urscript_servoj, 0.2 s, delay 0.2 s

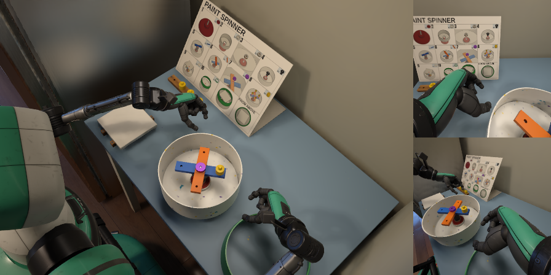R joints 29 34 8 100 84 -99 3, 458 -237 172, -33 55 -77, 86 52 0, 27, tips 15 18 124, 15 75 125, 6 43 74, -10 40 66, -22 39 60. L joints 36 33 -31 115 31 -71 70, 549 81 134, 16 -57 -81, -96 -26 -1, 23, tips 16 -20 124, 15 -73 126, 6 -43 74, -10 -39 65, -22 -40 58. Torso joints 278. Base. Camera 131 -439 1096, 35 40 -85, 77 -64 1
servoj([0.5000, 0.5914, 0.1323, 1.7426, 1.4655, -1.7325, 0.0461]) # right
rq_move(184) # right
set_thumb([0.015, 0.018, 0.124]) # right
set_index([0.015, 0.075, 0.125]) # right
set_middle([0.006, 0.043, 0.074]) # right
set_ring([-0.010, 0.040, 0.066]) # right
set_little([-0.022, 0.039, 0.060]) # right
servoj([0.6199, 0.5795, -0.5346, 1.9989, 0.5496, -1.2428, 1.2267]) # left
rq_move(193) # left
set_thumb([0.016, -0.020, 0.124]) # left
set_index([0.015, -0.073, 0.126]) # left
set_middle([0.006, -0.043, 0.074]) # left
set_ring([-0.010, -0.039, 0.065]) # left
set_little([-0.022, -0.040, 0.058]) # left
set_torso([0.278])
set_base([0.000, 0.000, 0.0000])

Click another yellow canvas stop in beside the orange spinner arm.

servoj([0.5020, 0.5921, 0.1322, 1.7435, 1.4661, -1.7335, 0.0474]) # right
set_thumb([0.015, 0.017, 0.125]) # right
set_middle([0.006, 0.044, 0.074]) # right
set_little([-0.021, 0.039, 0.060]) # right
servoj([0.5731, 0.7110, -0.4043, 1.8246, 0.7817, -1.0655, 0.9991]) # left
set_ring([-0.010, -0.040, 0.066]) # left
set_little([-0.021, -0.040, 0.059]) # left
set_base([0.000, 0.000, 0.0001])
